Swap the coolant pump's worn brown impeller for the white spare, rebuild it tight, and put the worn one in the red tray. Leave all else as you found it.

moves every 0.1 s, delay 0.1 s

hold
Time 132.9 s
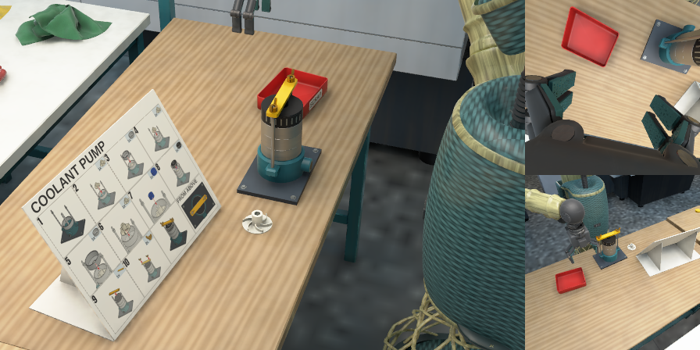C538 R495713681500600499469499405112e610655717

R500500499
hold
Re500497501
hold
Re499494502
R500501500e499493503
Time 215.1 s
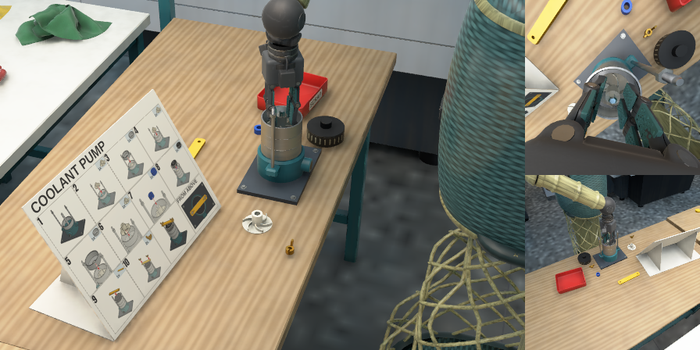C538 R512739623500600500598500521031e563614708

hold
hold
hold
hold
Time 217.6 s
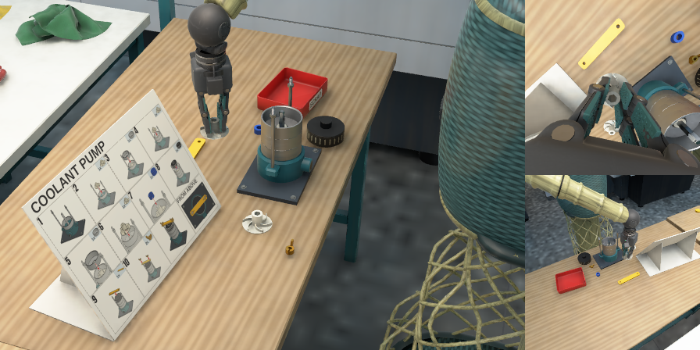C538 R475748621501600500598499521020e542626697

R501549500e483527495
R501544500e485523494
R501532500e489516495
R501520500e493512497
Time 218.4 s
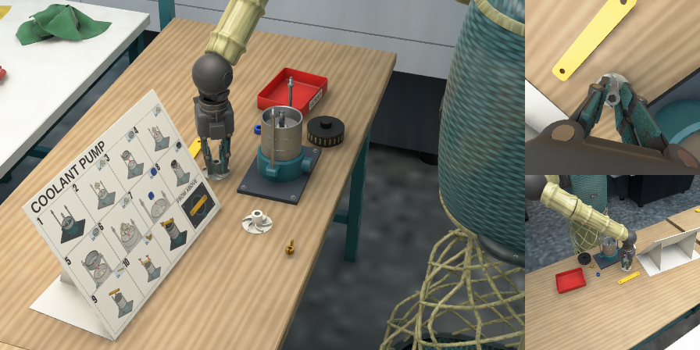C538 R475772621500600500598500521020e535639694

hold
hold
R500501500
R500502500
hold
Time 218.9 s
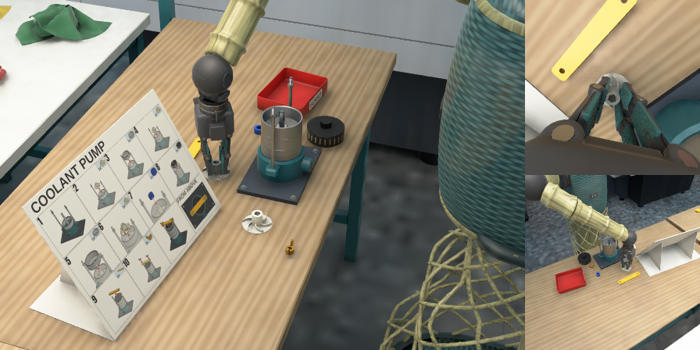C538 R475772621500600500598500521020e535639694

hold
R500501500501500500515
hold
hold
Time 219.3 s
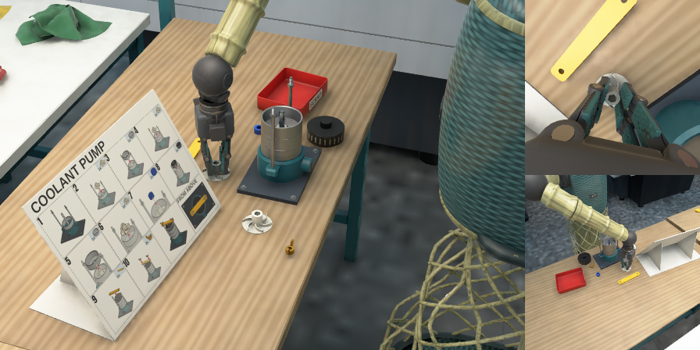C538 R475772621500600500598500521036e534639693

hold
R500497500
R500488499
R500478499e508489505
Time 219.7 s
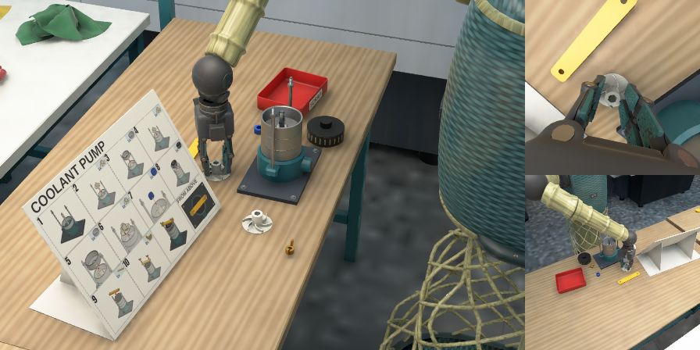C538 R475770621500600500598500521035e535637693

R500465499e513482507
R501455500500500500540e516476507
R500451500500500500540e518474507
R500450499500501500540e518475505
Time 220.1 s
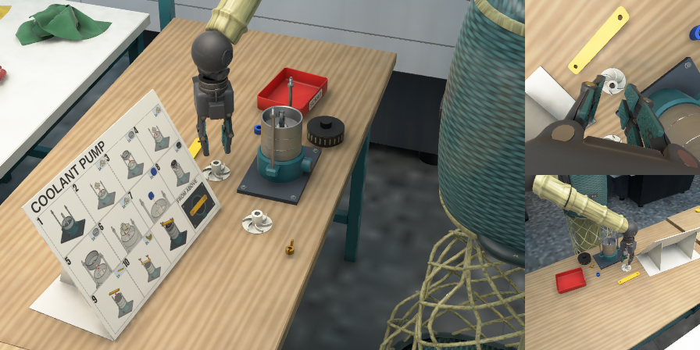C538 R475752621499600500598501521049e541628696

R500450500500501499540e518476505
R500450500500500499538e517477504
R503451500e518478505
R509453499e521478506
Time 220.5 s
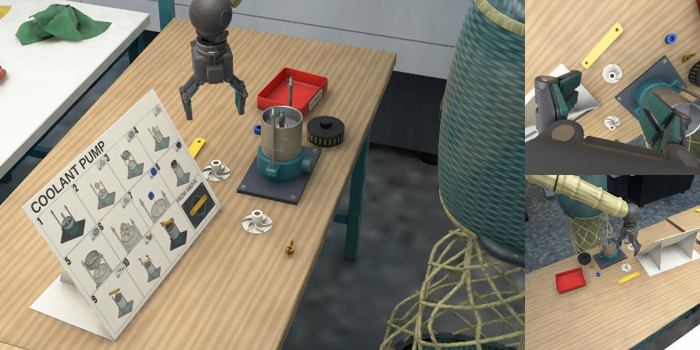C538 R475731621500600500598500520112e549618698

R521458500e525478509
R532466501
R542480502
R548491501e528487515
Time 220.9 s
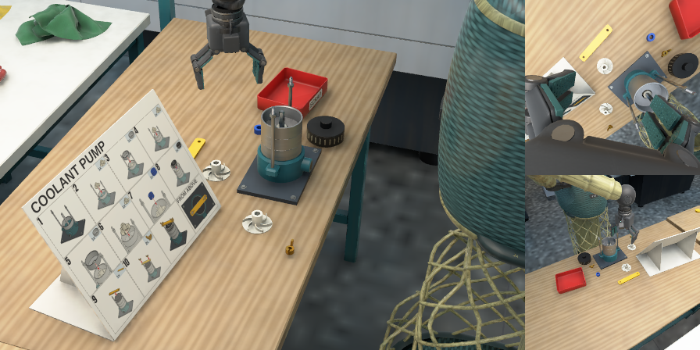C538 R488716621499600500598500520112e562608703

R549498501e527492517
R547501502
R539507501
R529515500
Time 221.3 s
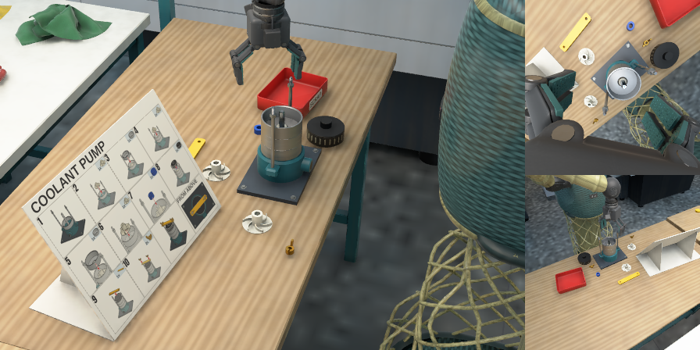C538 R508716622499600500598501520112e572605709

R514528500e493510504
R505537501
R501533500
R501522499
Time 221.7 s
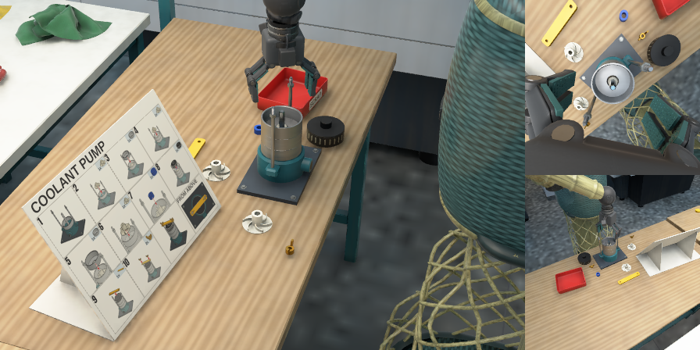C538 R512730623500600500598500520112e567609709

R501510499
R500503500
hold
hold
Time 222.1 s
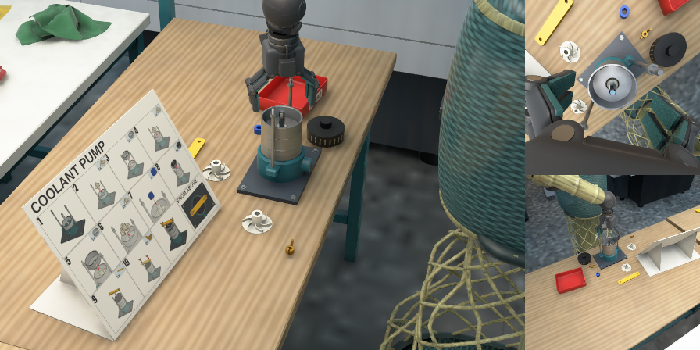C538 R512732622500600500598500520112e566610708

R500510499
R500520499e489511500
R500524500
R500521500
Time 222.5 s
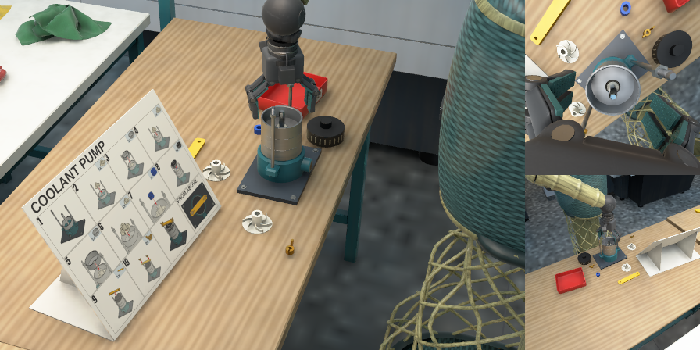C538 R512739622501600500598499520112e562613708

R501514499
R501507499
R500503500
hold
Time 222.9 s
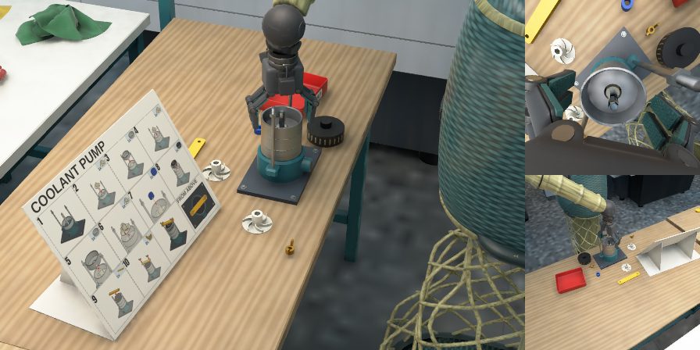C538 R512743622500600500598500520112e560615707

R500500500
R500500500499499500460
R500500500499499500460
R500500500500500500460
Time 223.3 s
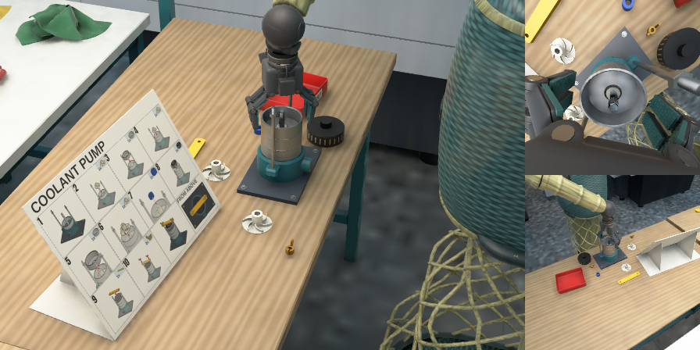C538 R512744622500600499598500521096e560615707

R500500499500501500460
R500500499500500501490
R500500500500500500490
R500500500500500500490
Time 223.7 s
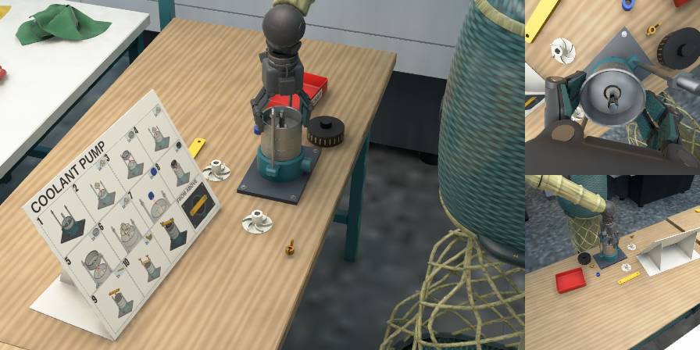C538 R512744622500600500598500521089e560615707

hold
hold
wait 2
R500491499
R500480499e510492503
